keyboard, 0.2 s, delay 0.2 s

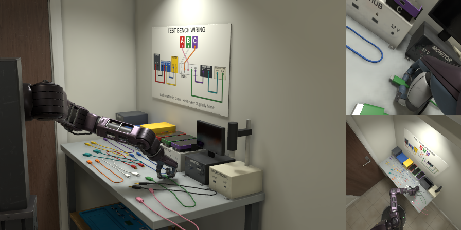R -21 521 1423, -4 100 8, 91 0 41, 1, tips 14 28 89, 16 47 90, 5 37 54, -8 33 49, -18 34 44. Base. Camera 523, 0 19 98, 100 0 0

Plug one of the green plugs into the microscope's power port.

> a2 r39 s13 e1 x1 middle 0 1 -2
